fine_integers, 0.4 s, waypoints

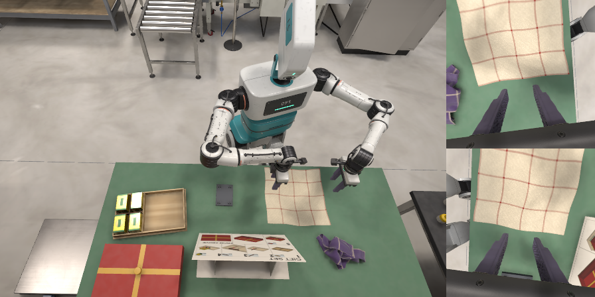R 395 -118 962, 0 0 -100, 93 -36 0, 51. L 500 157 962, 0 0 -100, -93 36 0, 51. Base. Camera 756 -532 2017, -50 19 -84, 33 94 2
39454,-11799,96216,-25890,-17752,41,5109,50034,15699,96172,17720,-25927,21,5117,0,0,0

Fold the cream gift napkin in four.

39408,-11812,96217,-25883,-17748,22,5109,50223,15633,96172,17742,-25955,43,5117,-1,0,165
